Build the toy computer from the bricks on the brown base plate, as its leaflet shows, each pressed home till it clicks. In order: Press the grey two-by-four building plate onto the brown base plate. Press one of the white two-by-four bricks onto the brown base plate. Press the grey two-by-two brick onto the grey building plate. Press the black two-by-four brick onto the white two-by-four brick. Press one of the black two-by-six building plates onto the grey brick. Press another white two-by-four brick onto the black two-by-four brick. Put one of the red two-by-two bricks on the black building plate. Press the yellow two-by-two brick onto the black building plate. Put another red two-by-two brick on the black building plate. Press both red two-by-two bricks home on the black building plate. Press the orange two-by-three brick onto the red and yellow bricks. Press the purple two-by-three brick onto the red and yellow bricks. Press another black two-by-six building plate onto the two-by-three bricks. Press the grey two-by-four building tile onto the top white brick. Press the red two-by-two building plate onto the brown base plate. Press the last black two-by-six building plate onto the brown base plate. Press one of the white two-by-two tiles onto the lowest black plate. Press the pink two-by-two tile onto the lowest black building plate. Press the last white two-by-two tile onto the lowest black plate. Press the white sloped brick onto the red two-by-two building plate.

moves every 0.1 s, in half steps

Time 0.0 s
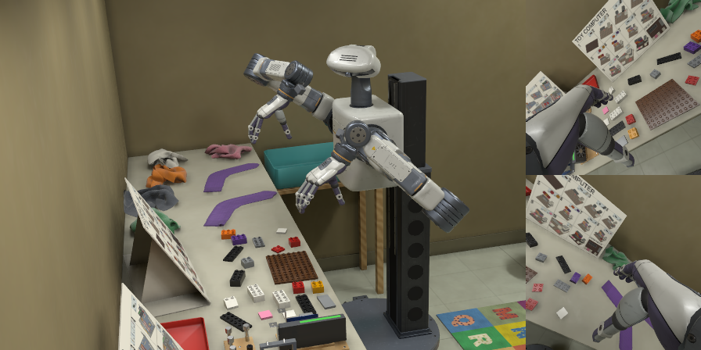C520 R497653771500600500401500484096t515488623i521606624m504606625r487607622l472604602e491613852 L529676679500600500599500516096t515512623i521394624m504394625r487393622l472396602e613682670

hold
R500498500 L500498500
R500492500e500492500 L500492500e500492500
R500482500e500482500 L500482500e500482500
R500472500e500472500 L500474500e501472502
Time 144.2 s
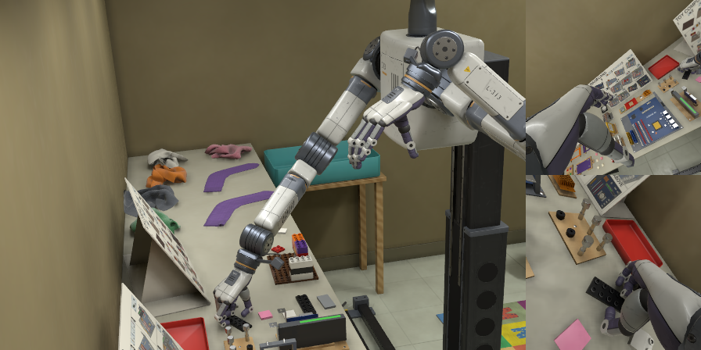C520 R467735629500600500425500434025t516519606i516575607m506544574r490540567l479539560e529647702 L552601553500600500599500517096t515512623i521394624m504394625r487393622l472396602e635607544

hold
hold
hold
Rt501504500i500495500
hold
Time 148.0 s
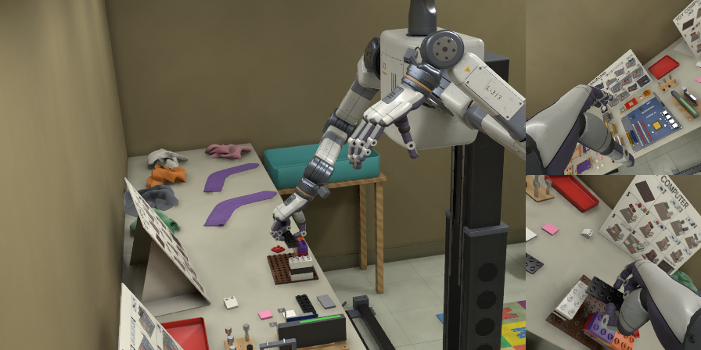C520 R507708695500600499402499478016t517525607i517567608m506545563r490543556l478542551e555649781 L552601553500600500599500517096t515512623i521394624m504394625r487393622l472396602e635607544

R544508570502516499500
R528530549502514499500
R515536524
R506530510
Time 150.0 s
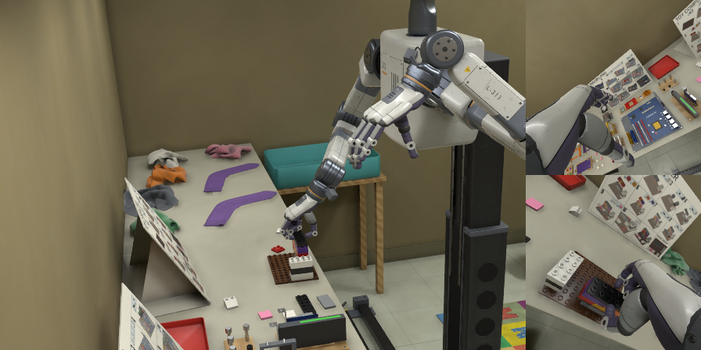C520 R514715707500600500401500488021t517522608i517570608m506545563r490543556l478542551e563646787 L552601553500600500599500517096t515512623i521394624m504394625r487393622l472396602e635607544

R500482503m500499505r500498503l500500503
R500486506t500501499m500500506r500498506l501498505
Rm500500506r500499504l501497504
Rm500500506l501498504
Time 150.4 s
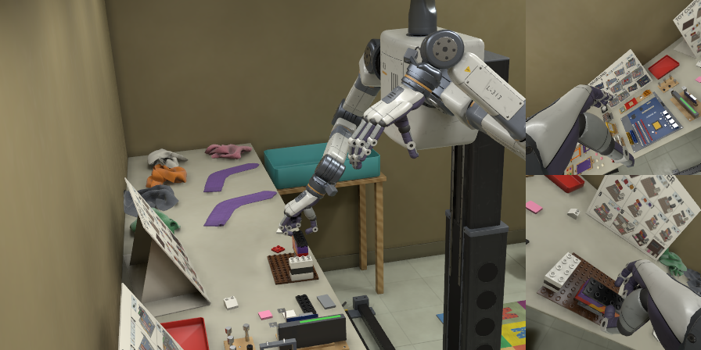C520 R514712707500600500401500488022t517521607i517572608m506544569r490540561l479540555e563644788 L552601553500600500599500517096t515512623i521394624m504394625r487393622l472396602e635607544

R500500500m500499505r500500502l500499504
Rl500500503
Rr500500502
Rt501511500i501489500r500500503
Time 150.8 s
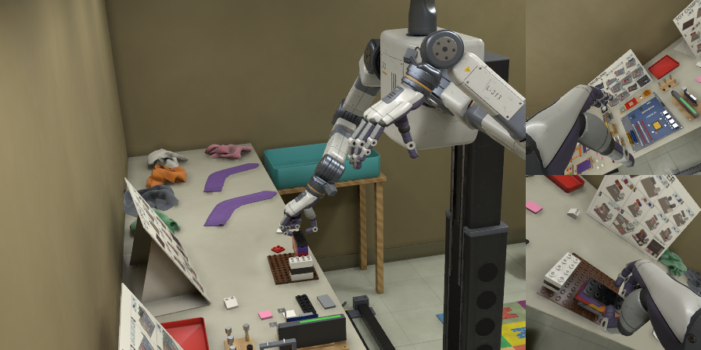C520 R514712707500600500401500488022t517521607i517572608m506543574r490541563l478539559e563644788 L552601553500600500599500517096t515512623i521394624m504394625r487393622l472396602e635607544

Rt500505499i500495498r500500502
R500502500t500503500i500496500r500500502
R500504500t500502499i500497499
R500504500t501505498i502490497m500500498r500500499l501500499
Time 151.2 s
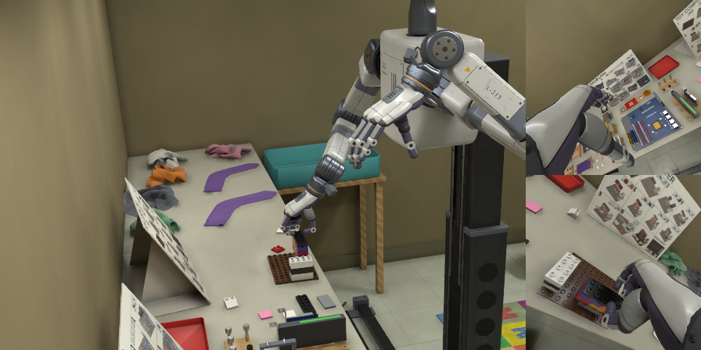C520 R514712707500600500401500488012t517527606i517566608m506543574r490540566l478539559e563645788 L552601553500600500599500517096t515512623i521394624m504394625r487393622l472396602e635607544

R500504500t500502500i500496500m500500501r500500501l501500500
Rt500502501m500500501r500500501
R500502500t500502500i500498500m500500501r501500500
Rt501509496i502491496m500500497r500500497l500500498
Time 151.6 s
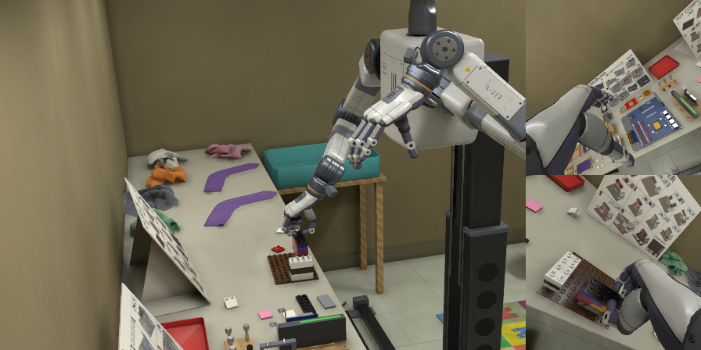C520 R514713707500600500401500488005t517532606i518561607m506543574r490540566l479539559e563645788 L552601553500600500599500517096t515512623i521394624m504394625r487393622l472396602e635607544

Rt500501499i500499499m500501500r500500499l500500501
Rt500498501i499504502r500500501l500500501
Rm500500502r500500502
R500506500
